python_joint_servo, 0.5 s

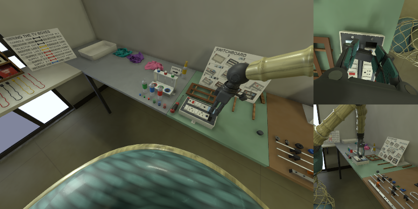R joints 143 34 30 127 -62 -52 -6, 576 -191 116, -2 -3 -100, -91 42 1, 43. Torso joints 579. Base. Camera 122 23 602, 60 20 -77, 31 -95 0
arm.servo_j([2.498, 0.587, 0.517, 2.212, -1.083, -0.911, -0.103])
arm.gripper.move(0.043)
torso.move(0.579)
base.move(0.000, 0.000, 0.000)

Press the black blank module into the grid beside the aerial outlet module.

arm.servo_j([2.496, 0.616, 0.495, 2.275, -1.156, -0.898, -0.229])
arm.gripper.move(0.034)
